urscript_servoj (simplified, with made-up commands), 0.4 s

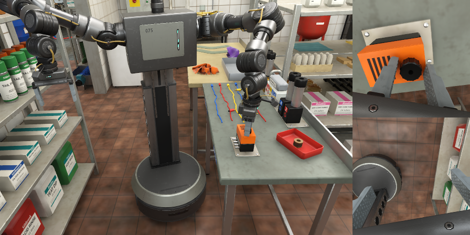R joints -19 121 16 123 -69 21 137, 376 -482 259, 0 0 -100, 0 -100 0, 110. L joints 105 22 -130 85 -57 16 -154, 590 241 103, 0 0 -100, 79 -61 0, 38. Torso joints 761. Base. Camera 1327 -231 660, -84 20 -50, 25 97 -4
right: servoj([-0.3325, 2.1101, 0.2861, 2.1524, -1.2012, 0.3677, 2.3903])
right: rq_move(0)
left: servoj([1.8274, 0.3759, -2.2623, 1.4839, -0.9939, 0.2845, -2.6929])
left: rq_move(167)
set_torso([0.761])
set_base([0.000, 0.000, 0.0000])

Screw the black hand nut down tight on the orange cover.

left: servoj([1.7561, 0.4162, -2.0986, 1.4521, -1.1403, 0.2196, -1.8935])
set_base([0.000, 0.000, -0.0002])
